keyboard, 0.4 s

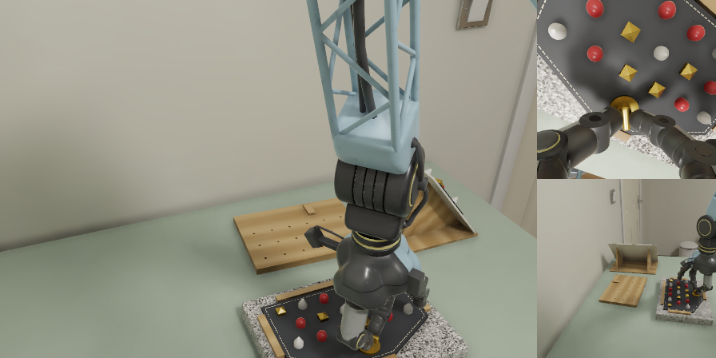R 145 566 521, 8 99 10, 64 -12 76, 5, tips 0 -15 175, 30 95 176, 0 13 178, -30 95 176. Camera 640, 0 52 86, 100 0 0

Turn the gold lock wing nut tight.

> d1 r10 q33 z4 thumb 0 -4 1 index 0 2 -1 middle 0 5 1 ring 0 2 -1
